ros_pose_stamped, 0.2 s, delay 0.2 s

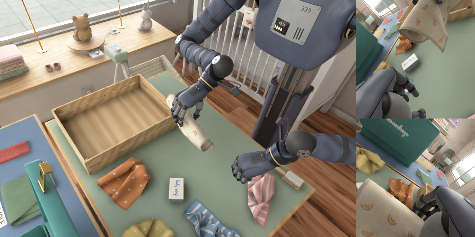R 460 -89 978, 21 -3 -98, 97 -13 21, 42, tips 17 6 124, 21 64 126, 3 63 126, -13 61 122, -27 58 109. L 424 160 907, 0 0 -100, -73 69 0, 13, tips 15 -27 124, 15 -67 125, 6 -43 74, -10 -40 66, -21 -39 59. Base. Camera 872 328 1604, -46 -51 -72, -76 65 3
right_pose: {position: {x: 0.4598, y: -0.0895, z: 0.9780}, orientation: {x: 0.749, y: 0.654, z: 0.068, w: 0.081}}
right_gripper: {position: 0.0423}
right_thumb: {thumb_x: 0.0167, thumb_y: 0.0061, thumb_z: 0.1242}
right_index: {index_x: 0.0212, index_y: 0.0643, index_z: 0.1259}
right_middle: {middle_x: 0.0035, middle_y: 0.0625, middle_z: 0.1258}
right_ring: {ring_x: -0.0127, ring_y: 0.0609, ring_z: 0.1224}
right_little: {little_x: -0.0272, little_y: 0.0576, little_z: 0.1093}
left_pose: {position: {x: 0.4238, y: 0.1596, z: 0.9072}, orientation: {x: 0.396, y: -0.918, z: 0.000, w: 0.002}}
left_gripper: {position: 0.0127}
left_thumb: {thumb_x: 0.0147, thumb_y: -0.0273, thumb_z: 0.1244}
left_index: {index_x: 0.0153, index_y: -0.0667, index_z: 0.1251}
left_middle: {middle_x: 0.0064, middle_y: -0.0432, middle_z: 0.0739}
left_ring: {ring_x: -0.0099, ring_y: -0.0401, ring_z: 0.0661}
left_little: {little_x: -0.0211, little_y: -0.0395, little_z: 0.0592}
base: {forward: 0.0000, left: 0.0000, turn_left: 0.000}

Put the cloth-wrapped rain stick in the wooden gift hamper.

right_pose: {position: {x: 0.4679, y: -0.1421, z: 0.9892}, orientation: {x: 0.740, y: 0.665, z: 0.064, w: 0.073}}
right_gripper: {position: 0.0273}
right_thumb: {thumb_x: 0.0163, thumb_y: 0.0314, thumb_z: 0.1214}
right_index: {index_x: 0.0207, index_y: 0.0514, index_z: 0.1221}
right_middle: {middle_x: 0.0038, middle_y: 0.0559, middle_z: 0.1232}
right_ring: {ring_x: -0.0126, ring_y: 0.0556, ring_z: 0.1206}
left_pose: {position: {x: 0.4235, y: 0.1596, z: 0.9074}, orientation: {x: 0.396, y: -0.918, z: 0.000, w: 0.001}}
left_gripper: {position: 0.0125}
left_thumb: {thumb_x: 0.0150, thumb_y: -0.0268, thumb_z: 0.1244}
left_index: {index_x: 0.0154, index_y: -0.0661, index_z: 0.1253}
left_middle: {middle_x: 0.0063, middle_y: -0.0434, middle_z: 0.0742}
left_ring: {ring_x: -0.0100, ring_y: -0.0400, ring_z: 0.0661}
left_little: {little_x: -0.0215, little_y: -0.0395, little_z: 0.0587}
base: {forward: -0.0001, left: 0.0000, turn_left: 0.000}
